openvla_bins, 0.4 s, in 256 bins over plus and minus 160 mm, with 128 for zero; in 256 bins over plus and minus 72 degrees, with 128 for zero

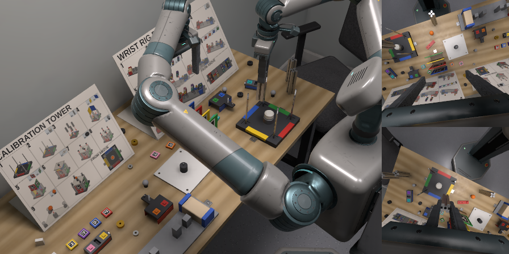R 247 -174 1574, 2 71 71, -37 66 -65, 25. L -35 -158 1507, 3 70 71, -73 50 -46, 128. Base. Camera 1275, -3 -70 -71

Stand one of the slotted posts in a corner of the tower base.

146 68 153 129 141 142 0 128 128 128 128 128 128 255 128 128 128
